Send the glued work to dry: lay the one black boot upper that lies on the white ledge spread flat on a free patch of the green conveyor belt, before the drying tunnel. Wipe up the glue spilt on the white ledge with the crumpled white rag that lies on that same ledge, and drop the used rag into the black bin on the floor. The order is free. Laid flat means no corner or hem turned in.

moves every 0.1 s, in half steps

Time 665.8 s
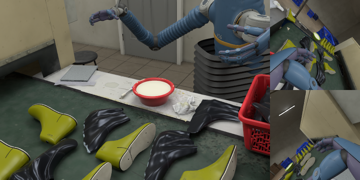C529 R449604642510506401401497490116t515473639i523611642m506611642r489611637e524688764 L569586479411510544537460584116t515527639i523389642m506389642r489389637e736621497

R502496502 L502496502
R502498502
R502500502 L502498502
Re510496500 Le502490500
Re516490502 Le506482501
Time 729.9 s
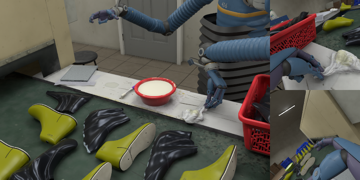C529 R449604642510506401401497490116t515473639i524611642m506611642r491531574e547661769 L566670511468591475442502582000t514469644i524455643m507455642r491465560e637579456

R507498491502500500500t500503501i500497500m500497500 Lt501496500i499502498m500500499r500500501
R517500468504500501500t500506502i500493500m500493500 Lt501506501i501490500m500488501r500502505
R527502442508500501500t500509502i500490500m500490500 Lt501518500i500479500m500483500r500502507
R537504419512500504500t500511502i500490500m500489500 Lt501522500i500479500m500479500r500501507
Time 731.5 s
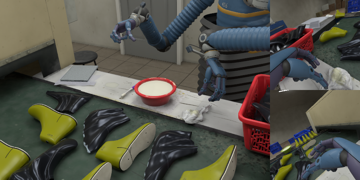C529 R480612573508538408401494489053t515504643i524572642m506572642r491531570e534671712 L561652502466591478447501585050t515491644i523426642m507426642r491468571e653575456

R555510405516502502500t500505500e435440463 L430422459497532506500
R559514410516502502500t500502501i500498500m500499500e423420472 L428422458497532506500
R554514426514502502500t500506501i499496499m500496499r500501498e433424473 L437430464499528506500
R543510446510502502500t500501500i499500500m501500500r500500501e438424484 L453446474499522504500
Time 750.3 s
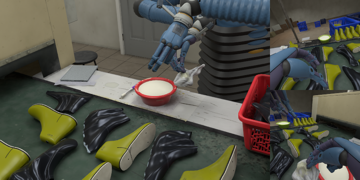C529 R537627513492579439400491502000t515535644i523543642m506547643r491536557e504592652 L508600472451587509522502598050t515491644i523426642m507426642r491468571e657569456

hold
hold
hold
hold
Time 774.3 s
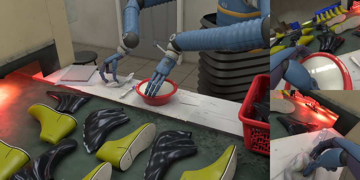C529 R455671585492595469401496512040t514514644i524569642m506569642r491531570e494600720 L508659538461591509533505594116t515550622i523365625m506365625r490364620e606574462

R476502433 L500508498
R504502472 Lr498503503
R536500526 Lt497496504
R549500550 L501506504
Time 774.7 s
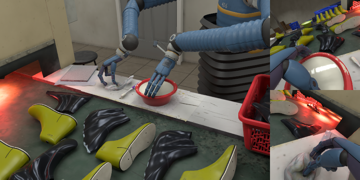C529 R456671580492595470401496512040t516514644i524569642m506569642r491531570e493600715 L508659538461591509533505594116t515550622i523365625m506365625r490364621e605573462

R542500541 Lr498503502
R509502493 L500508502t497496503
R480502450
R476502450t499499500 L500508498m500501500
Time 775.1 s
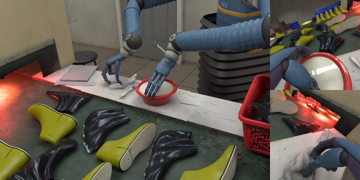C529 R458671580492595470401496512041t514513644i524569642m506569642r491531570e493600715 L508659538461591509533505594116t515550622i523365625m506365625r489364620e606574462

R491502480 Lt498496503
R516500529 L502508502
R533502560t500501500
R526500551
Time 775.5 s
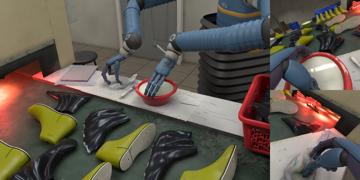C529 R460671583492595470401496512041t515513644i524569642m506569642r491531570e494600719 L507659538461591509533505594116t515550622i523365625m506365625r490364620e606573462

R513500520t499501500
Lr498504502
Rt498500500
R502500500
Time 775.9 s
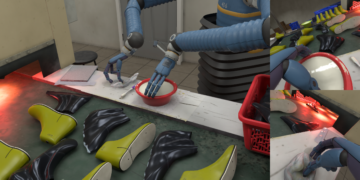C529 R461671585492595470401496512040t515514644i524569642m506569642r491531570e494600721 L508659538461591510533504594116t516550622i523365625m506365625r490364620e606574462

hold
R491502493
R477502480
R460502461 Lr498504502
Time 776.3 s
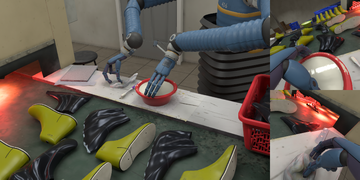C529 R459671583492595470401496512042t514512644i524569642m506569642r491531570e494600719 L508659538461591510533505594116t515550622i523365625m506365625r490364620e606574462

R448502443t500502500
R469502477
R505502535 Lr498504503
R522500568t499502500
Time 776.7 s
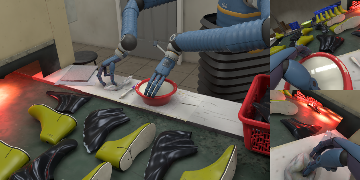C529 R453671580492595470401496512040t516514644i524569642m506569642r491531570e493600715 L507659538461591510534504594116t516550622i523365625m506365625r489364620e605574462

R520500564 L501506504
R495500519
R465500468 L502508500
R463500454
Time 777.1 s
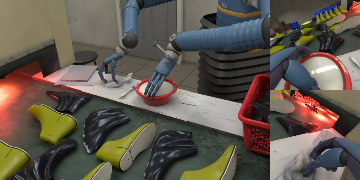C529 R452671584492595470401496512040t514514644i524569642m506569642r491531570e493599719 L508659538461591510533505594116t515549622i523365625m506364625r489364620e606574462

R481502479
R508500524 L502506502
R532500556
R526500541
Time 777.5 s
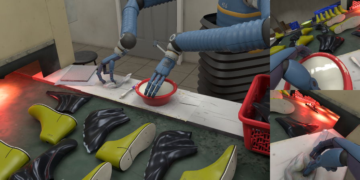C529 R452671585492595470401496512039t515515644i524569642m506569642r491531570e494599722 L507659538461591510533504594116t516550622i523365625m506365625r489364620e606574462

R503500492t498499500
R481502451 Lt497496503
R472502431
R495502465 L502508500
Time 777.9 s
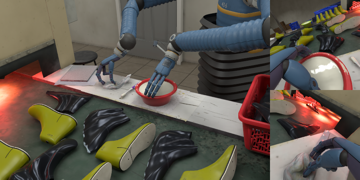C529 R451671582492595470401496512041t514513644i524569642m506569642r491531570e493600714 L507659538461591510533504594116t515550622i523365625m506365625r489364620e606574462

R533502523
R549502550t500499500
R544500539 L501506504
R517500495
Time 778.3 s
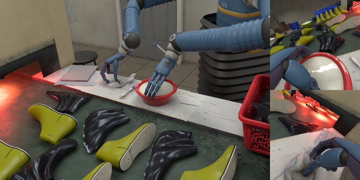C529 R458671585492595469401496512040t515514644i524569642m506569642r491531570e494600721 L508659538461591509533505594116t515550622i523365625m506365625r489364620e606574462

R486502449
R482502445t499500500 L502508500
R500502476
R523500520
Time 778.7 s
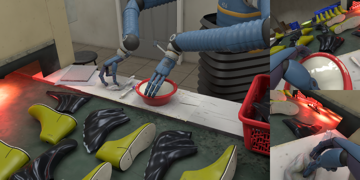C529 R456671578492595470401496512040t514514644i524569642m506569642r491531570e493600713 L508659538461591510533504594116t515550622i523365625m506365625r489365620e606574462

R542502553
R526502539 Lr498503503
R495500493 L502508502
R471502455
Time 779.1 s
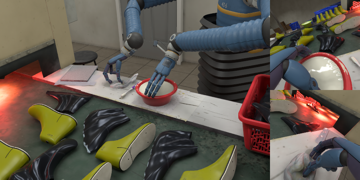C529 R460671583492595469401496512041t514513644i524569642m506569642r491531570e493600718 L508659538461591509533505594116t515550622i523365625m506364625r489364621e606574462

R458502443
R478502482 L502508500r498504502
R512502540
R529500561t499502500
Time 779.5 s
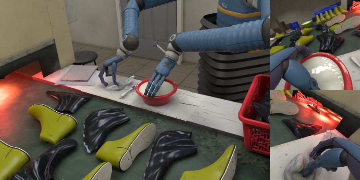C529 R456671580492595470401496512041t516513644i524569642m506569642r491531570e493600715 L508659538461591509533505594116t515550622i523365625m506365625r490365621e606574462

R527500545 L501508504r497503502
R511500494 L500508502
R493500442
R481502412t499499500 L502508498
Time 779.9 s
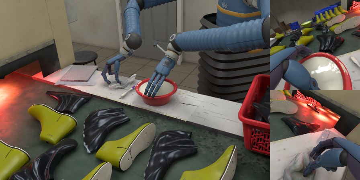C529 R458671579492595470401496512039t514515644i524569642m506569642r491531570e493600715 L507659538461591509533505594116t515550622i523365625m506365625r489364620e606574462

R476502407
R480500420 Lr498503502
R486500437
R490502462 L499508504
